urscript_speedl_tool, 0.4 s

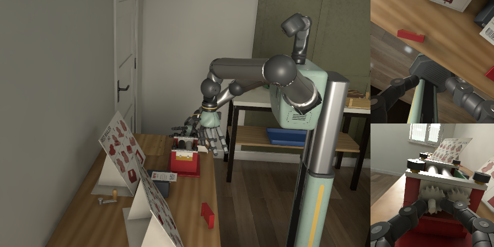R 68 812 1928, -4 -1 -100, -96 -26 4, 16, tips 0 -17 145, 23 102 130, 0 17 147, -23 103 129. L 119 601 1376, 1 100 0, -47 0 88, 34, tips 0 27 145, 23 -103 129, 0 -25 147, -23 -103 129. Base. Camera 909, 2 35 94, 100 -6 0

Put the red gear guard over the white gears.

speedl(in_tool([-0.001, -0.001, 0.023, 0.00, 0.00, 0.00]), a=5) # right
rq_move(223) # right
set_thumb([0.000, 0.000, 0.000]) # right
set_index([0.000, 0.000, 0.000]) # right
set_middle([0.000, 0.000, 0.000]) # right
set_ring([0.000, 0.000, 0.000]) # right
speedl(in_tool([0.000, 0.000, 0.000, 0.00, 0.00, 0.00]), a=5) # left
rq_move(188) # left
set_thumb([0.000, 0.000, 0.000]) # left
set_index([0.000, 0.000, 0.000]) # left
set_middle([0.000, 0.000, 0.000]) # left
set_ring([0.000, 0.000, 0.000]) # left
set_base([0.000, 0.000, 0.000])
